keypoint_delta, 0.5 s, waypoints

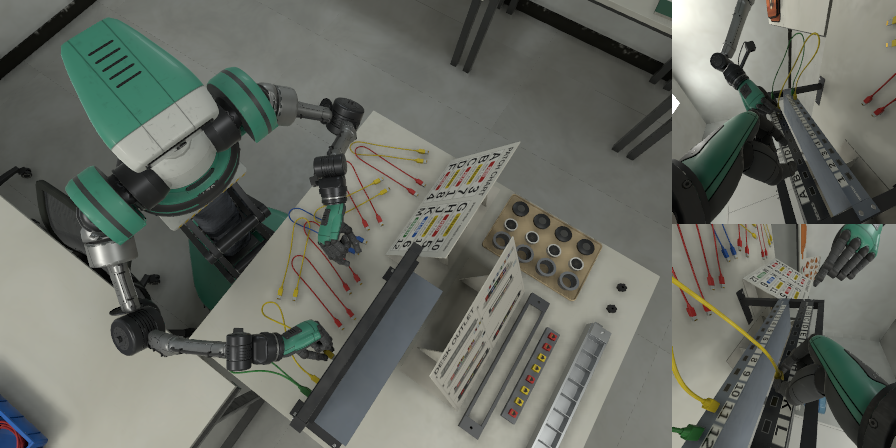R -24 1026 77, 62 66 -42, 58 -3 81, 1, tips 16 36 124, 16 58 125, 6 45 63, -10 43 56, -22 42 51. L 33 990 300, 63 58 -52, 64 0 77, 15, tips 15 -25 125, 15 -68 126, 7 -44 75, -10 -41 66, -21 -40 59. Base. Camera 1310, 0 93 36, 100 0 0

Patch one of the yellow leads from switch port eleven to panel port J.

R511502485502500502497500494t503533483i507466481m500500500r500500500l501500500 L501501498498500498503500504t500500500i500500500m500500500r500501500l500500499 B500500500
